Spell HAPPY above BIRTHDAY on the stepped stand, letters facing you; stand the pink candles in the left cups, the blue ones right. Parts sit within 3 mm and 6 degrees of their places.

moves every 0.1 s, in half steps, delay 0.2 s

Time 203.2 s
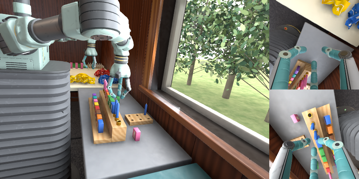C517 R485560421501600501414500551025t500480646i518510647m482510647e473488354 L412559560500600500520500598049t500533646i528483647m472483647e344506580

R598532601501514496500
R595546598501514496500
R595556596501514496500
R592566593502514494500
R588572588502514494500
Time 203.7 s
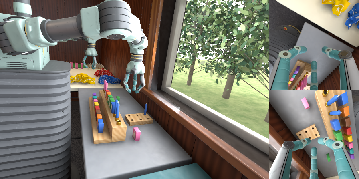C517 R504563440502600501419501559025t500480646i518510647m482510647e480492376 L412559560500600500520500598049t500533646i528483647m472483647e344506580

R574572574502512494500
R557568557
R535552533503506497500
R519534515
hold
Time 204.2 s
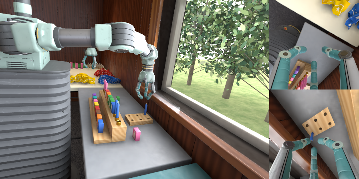C517 R519575456504600501424502565025t500480646i518510647m482510647e482501394 L412559560500600500520500598049t500533646i528483647m472483647e344506580

hold
hold
hold
hold
R498512496
R499526494
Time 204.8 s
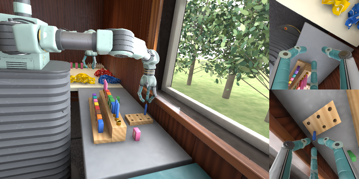C517 R521580458505600502425502566025t500480646i518510647m482510647e482505397 L412559560500600500520500598049t500533646i528483647m472483647e344506580

R499540494497500500500
R501542496
R498538499
R498528499500500500500
R497516497
